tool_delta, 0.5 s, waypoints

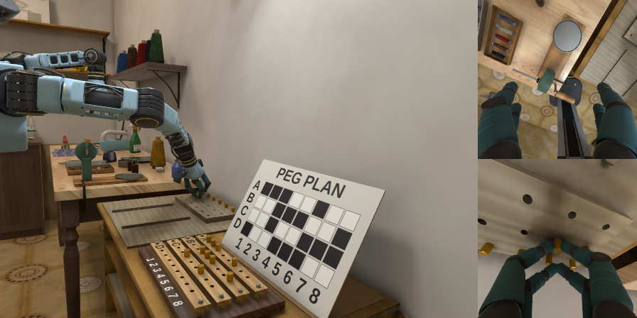R -139 333 1261, 28 90 34, -78 0 63, 7, tips 19 -11 130, 19 12 130, -19 5 128, -19 -6 128. L -572 43 1339, 0 100 0, 84 0 -55, 112, tips 19 66 131, 19 -66 131, -19 -66 131, -19 66 131. Base. Camera 383, 1 15 99, 100 -4 0

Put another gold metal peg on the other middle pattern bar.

R490483443504500507493t500512495i500482491m500488494r500511494 L500500500 B500500500
